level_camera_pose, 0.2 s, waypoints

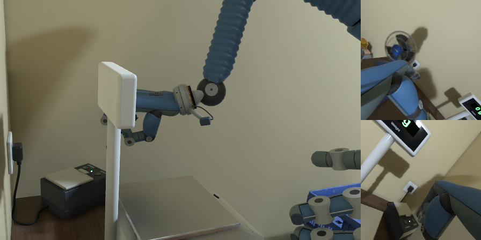R -164 332 894, -52 85 5, -85 -52 -11, 0, tips 37 71 129, 32 75 198, 11 70 120, -19 64 107. L 215 202 435, -83 32 46, 45 -12 89, 154, tips 26 17 196, 37 -167 199, 7 -168 200, -22 -169 194. Camera 506, 2 27 96, 100 -8 0
R459583473448585505415448489000t500500500i500500500m500500500r500500500 L554551359417532546545488589154t500500500i500500500m500500500r500500500

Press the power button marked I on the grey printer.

R469570480448585505415449489000t501500500i500499500
